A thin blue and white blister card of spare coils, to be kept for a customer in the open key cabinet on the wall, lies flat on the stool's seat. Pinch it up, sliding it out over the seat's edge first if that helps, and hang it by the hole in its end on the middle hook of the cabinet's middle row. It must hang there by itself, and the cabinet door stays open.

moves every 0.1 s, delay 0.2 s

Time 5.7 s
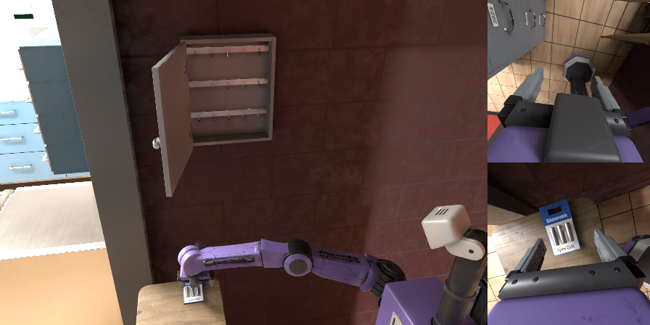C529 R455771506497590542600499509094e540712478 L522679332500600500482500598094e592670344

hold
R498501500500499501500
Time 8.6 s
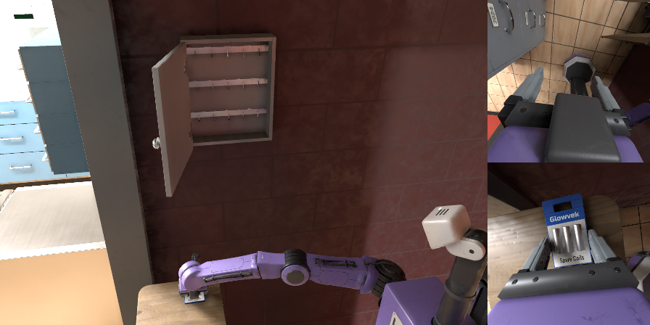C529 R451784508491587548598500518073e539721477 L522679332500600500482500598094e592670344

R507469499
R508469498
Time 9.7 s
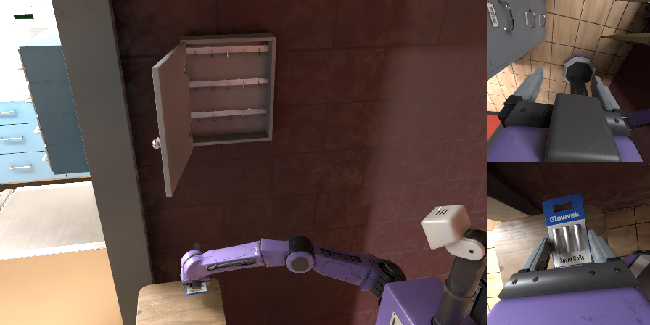C529 R454771508491587548598500518073e541708477 L522679332500600500482500598094e592670344

R512454502505500501500
R517439505511501502500
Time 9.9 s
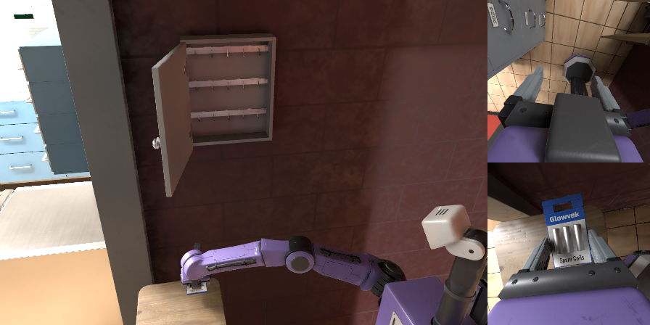C529 R454771508491587548598500518073e542708477 L522679332500600500482500598094e592670344

R519429508516501503500
R521424512520501503500
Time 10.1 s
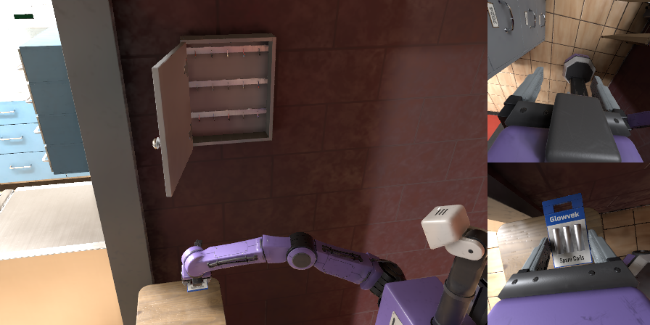C529 R456764508490586550598500518073e545699477 L522679332500600500482500598094e592670344

R521421515521500503500
R522420517522500503500
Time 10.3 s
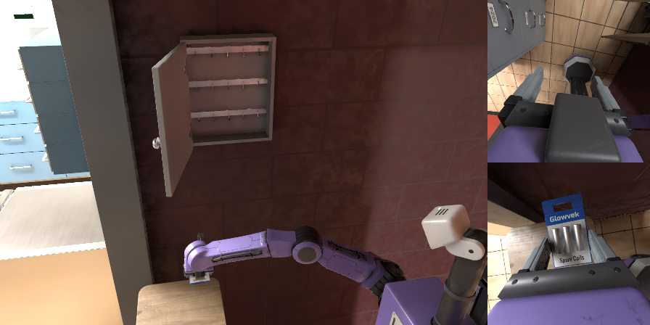C529 R459753509489582557598501518073e548692474 L522679332500600500482500598094e592670344

R522419519522501503500
R522420520523501503500
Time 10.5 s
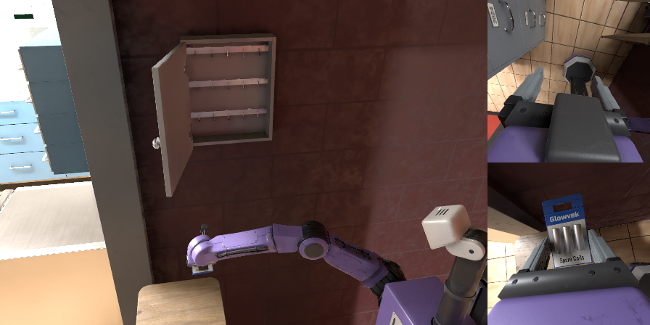C529 R461744511488577563598501518073e551689473 L522679332500600500482500598094e592670344

R522420521523501504500
R521421522523500504500
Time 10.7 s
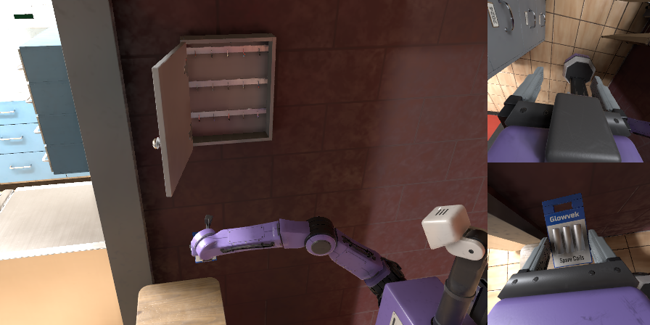C529 R464732513486569571598500518073e555683470 L522679332500600500482500598094e592670344

R522420523522500504500
R522420523522500504500
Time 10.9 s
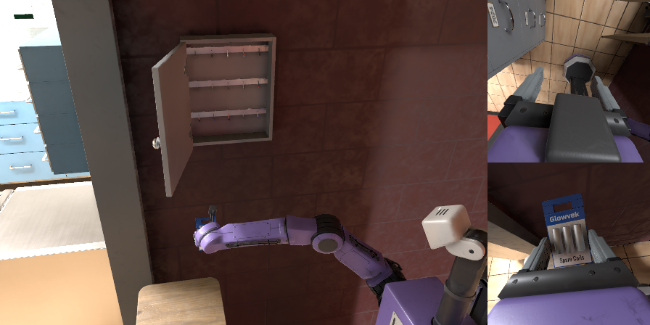C529 R467720517485560579598500518073e559679468 L522679332500600500482500598094e592670344

R522420524522501504500
R521421523522501504500
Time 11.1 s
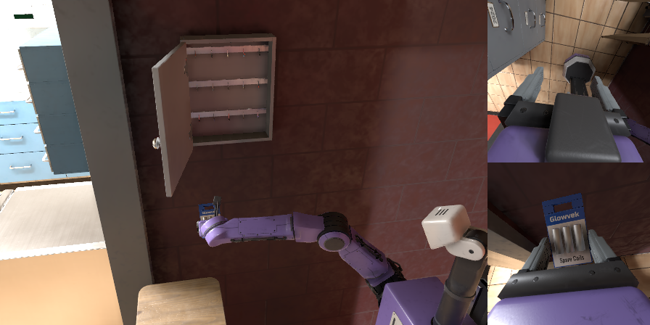C529 R470708520484550585598500518073e563676465 L522679332500600500482500598094e592670344

R521421524522501504500e519488496
R520421523522500504500e518489498
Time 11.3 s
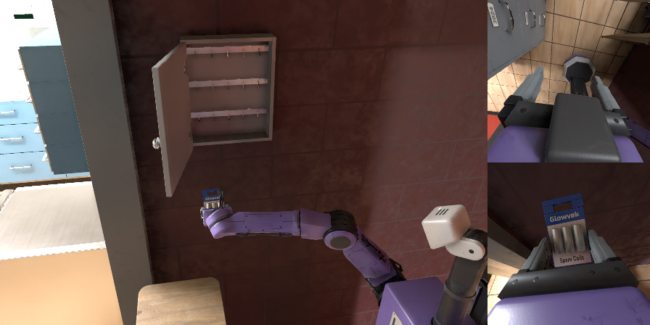C529 R474696524483540590598500518073e566673464 L522679332500600500482500598094e592670344

R521421524522500504500e517489500
R521421524522500504500
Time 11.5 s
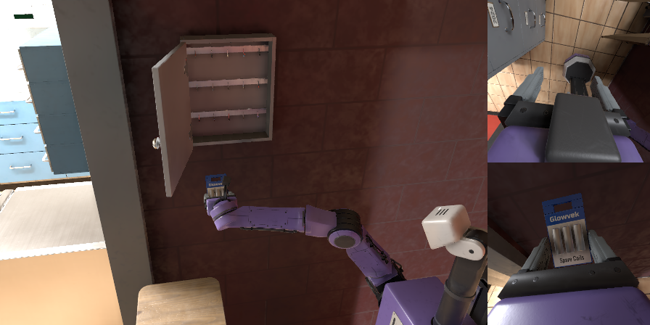C529 R477684527483529594598500518073e569671463 L522679332500600500482500598094e592670344

R520421524522500504500
R520421524523500504500
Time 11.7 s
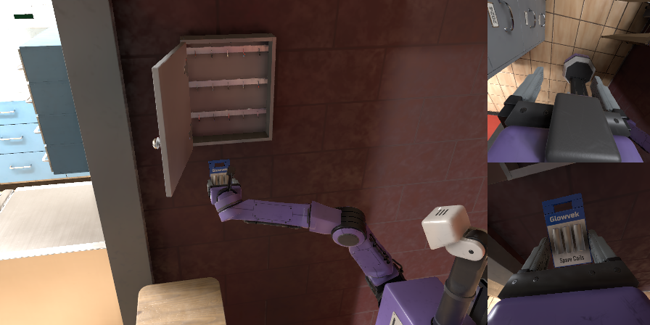C529 R480672531482518597598500518073e572669463 L522679332500600500482500598094e591670344

R519421523523500503500
R519421522522500503500
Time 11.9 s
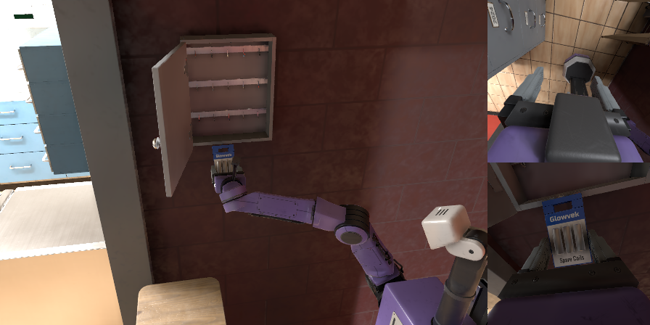C529 R483660535482506598598500518073e574668463 L522679332500600500482500598094e591670344

R517425519521500503500
R514431516519500503500
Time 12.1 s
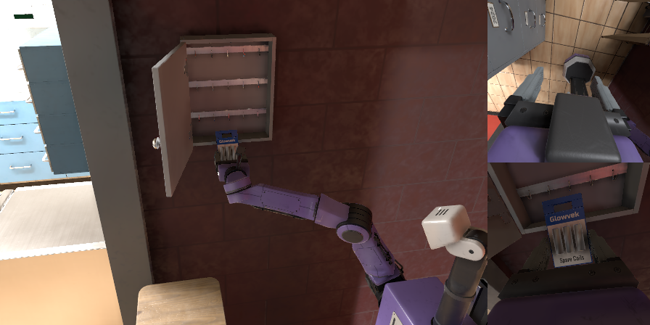C529 R486648538482494598598500518073e575667463 L522679332500600500482500598094e592670344

R510443512514500503500
R507456509
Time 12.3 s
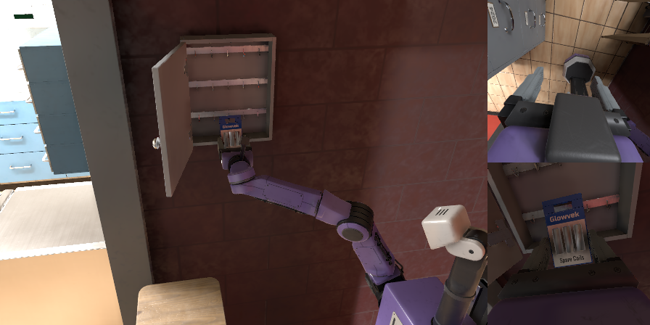C529 R489634542483481597598500518073e576666465 L522679332500600500482500598094e592670344

R504472505
hold
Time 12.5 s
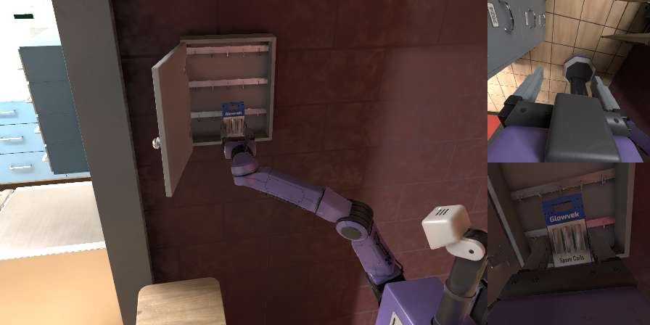C529 R490627544483475595598500518073e576666466 L522679332500600500482500598094e592670344

hold
hold
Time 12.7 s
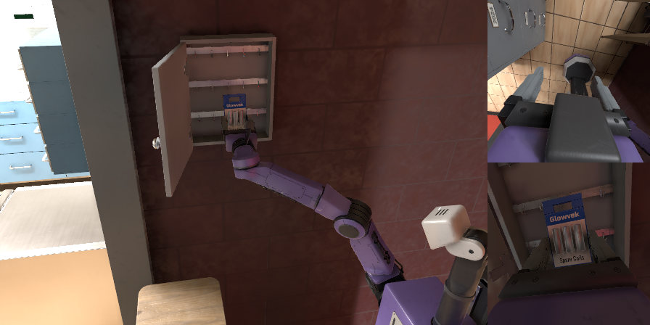C529 R491621545483472594598500518073e575667468 L522679332500600500482500598094e592670344

hold
hold
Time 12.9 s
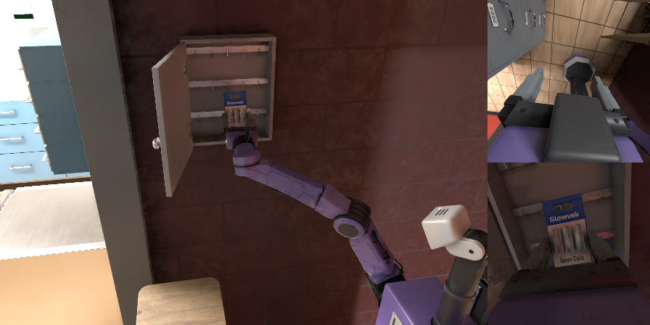C529 R492620545483471594598500518073e575667469 L522679332500600500482500598094e592670344

R496497506501500500500
R493495512501499501500
R490493518
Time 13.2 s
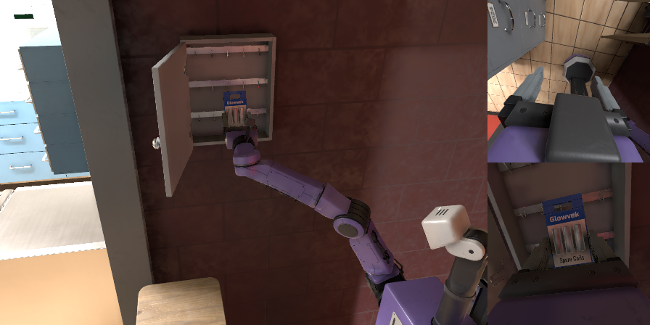C529 R491620545483471594598500518073e575667469 L522679332500600500482500598094e592670344

R489493522501499501500
R489492521502499501500
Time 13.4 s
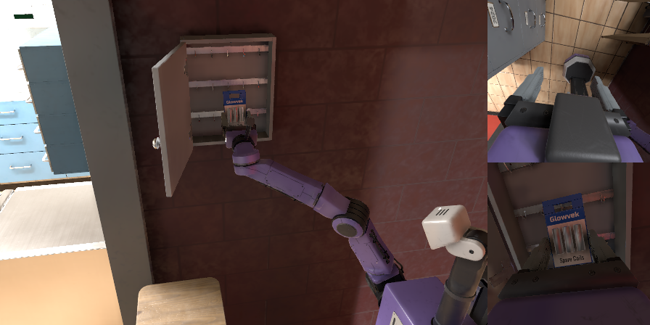C529 R491619546483471594598500518073e573667470 L522679332500600500482500598094e592670344

R490492520
R492495517
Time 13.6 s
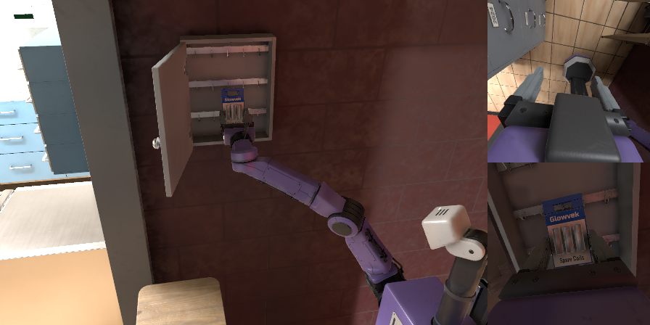C529 R489618550483471594598501518073e569670475 L522679332500600500482500598094e592670344

R495499514
R497502512
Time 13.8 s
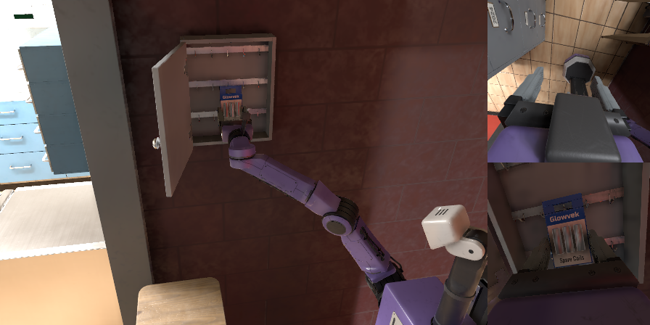C529 R487617553483470594598501519073e568671477 L522679332500600500482500598094e592670344

R498503510
R499504509
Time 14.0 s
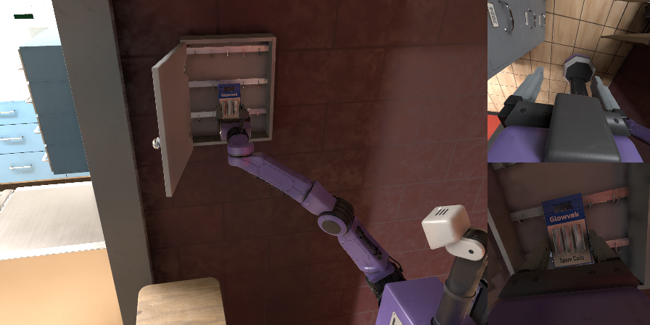C529 R486616555482469594598501519073e566673479 L522679332500600500482500598094e592670344

R499504509
R499505508
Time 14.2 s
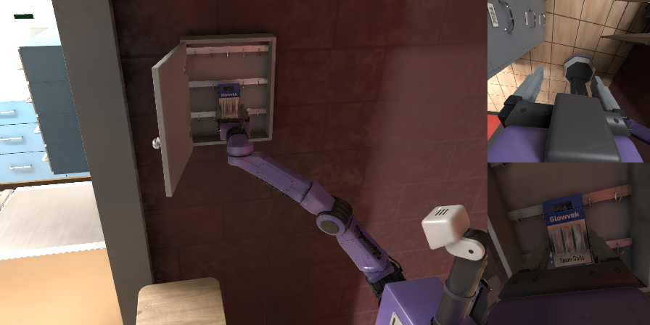C529 R486617557482469593598501519073e565673480 L522679332500600500482500598094e592670344

R499504507
R499504506
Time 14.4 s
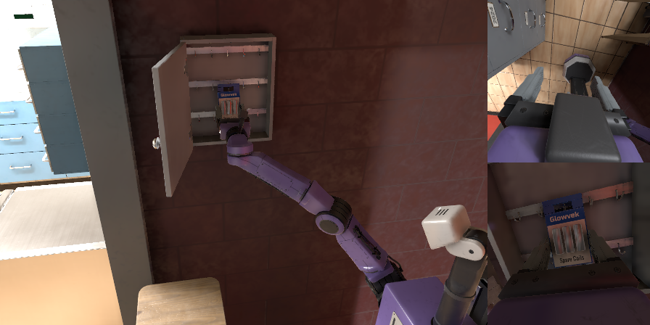C529 R486618558482469593598501519073e565674481 L522679332500600500482500598094e592670344

R500504504
hold
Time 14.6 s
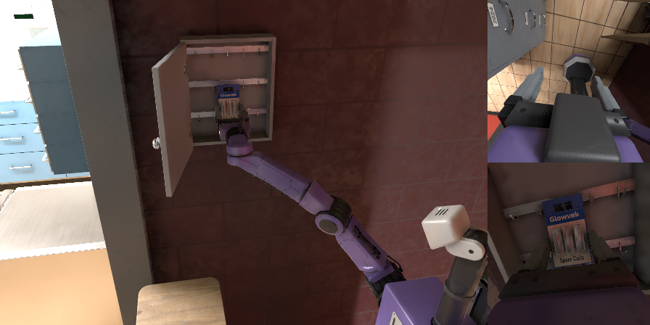C529 R485618559482469593598501519073e565674481 L522679332500600500482500598094e592670344

R500502501
hold
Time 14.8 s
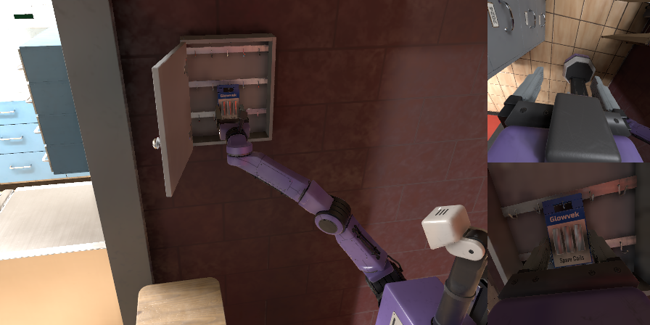C529 R485619560482469593598501519073e565674482 L522679332500600500482500598094e592670344

hold
R500500500500500500519
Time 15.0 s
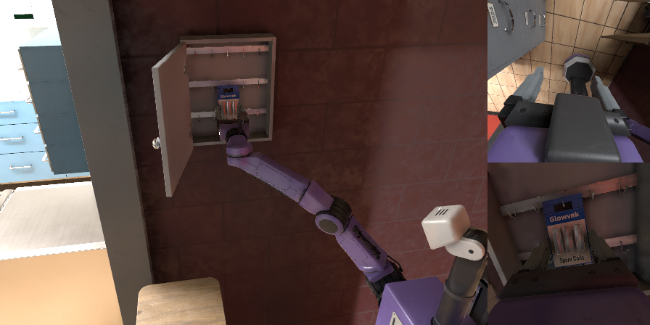C529 R485619560482469593598501519073e565674482 L522679332500600500482500598094e592670344

hold
hold
R501500500
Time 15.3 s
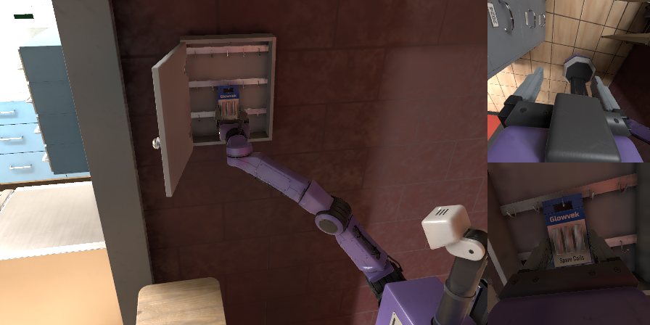C529 R485619560482469593598501519081e565674482 L522679332500600500482500598094e592670344

R502500493
R503500481
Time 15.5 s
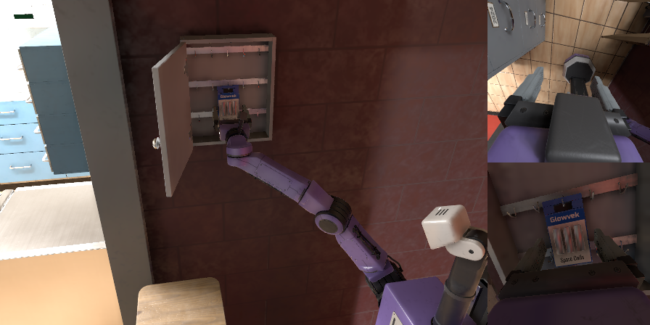C529 R485619560482469593598501519092e565674482 L522679332500600500482500598094e592670344

R505500466e515486477
R508499452
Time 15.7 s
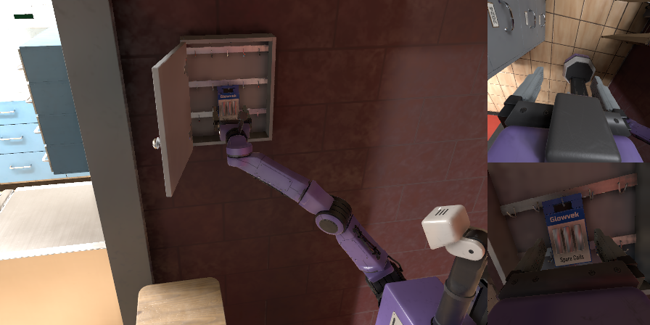C529 R485620559482469593598501519092e566673480 L522679332500600500482500598094e592670344

R509499444
R510499441
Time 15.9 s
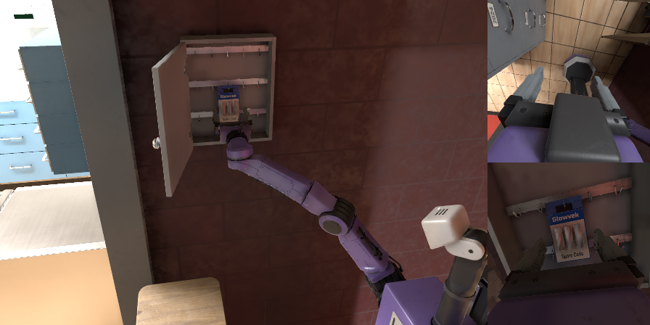C529 R486620553482469593598501519092e569671476 L522679332500600500482500598094e592670344

R509500446
R508500454
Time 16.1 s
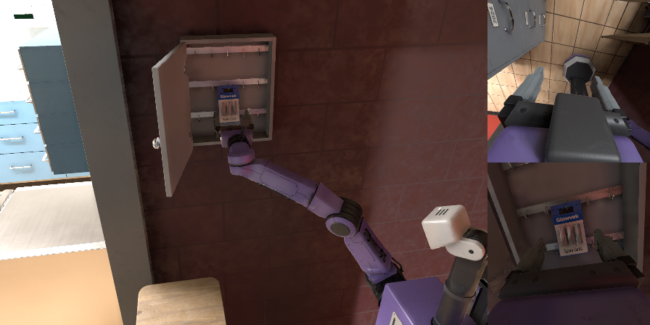C529 R488619544482469593598501519092e572668470 L522679332500600500482500598094e591670344

R506501466
R504500480
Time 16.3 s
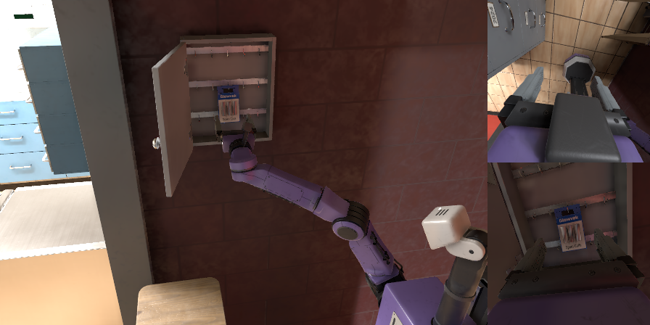C529 R489619536482468593598501519092e575667465 L522679332500600500482500598094e591670344

hold
hold
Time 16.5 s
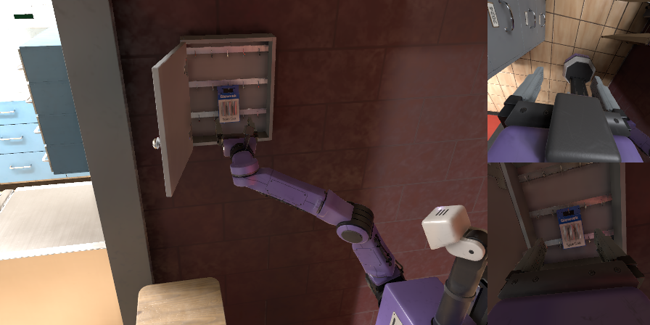C529 R490620531482469593598501519092e576667462 L522679332500600500482500598094e591670344

R500500499
hold
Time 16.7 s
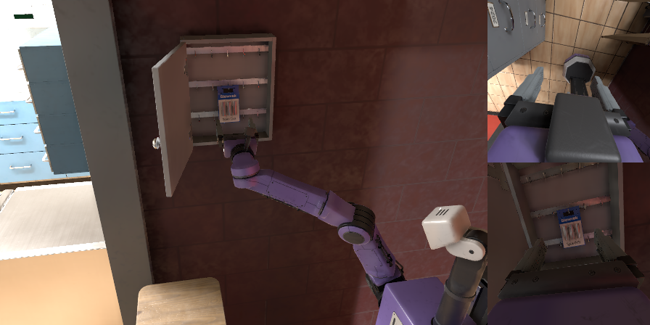C529 R490619531482469593598501519092e576667462 L522679332500600500482500598094e591670344

hold
hold
